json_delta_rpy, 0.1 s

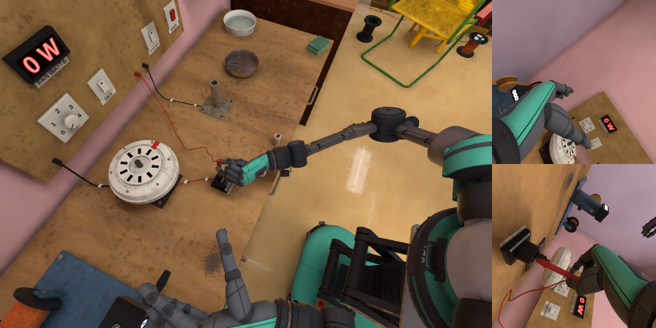R 652 -48 932, 99 2 -14, -1 100 2, 1, tips 16 35 125, 16 58 125, 6 44 67, -10 42 59, -21 40 53. L 550 217 1209, 87 -49 6, -49 -87 1, 96, tips 15 12 123, 21 -106 124, 4 -106 125, -13 -107 122, -28 -104 102. Camera 476 207 1558, 16 -42 -89, -91 -41 2

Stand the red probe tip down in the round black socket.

{"right": {"position": {"x": 0.4, "y": 0.1, "z": -1.1}, "grip": 0.00}}
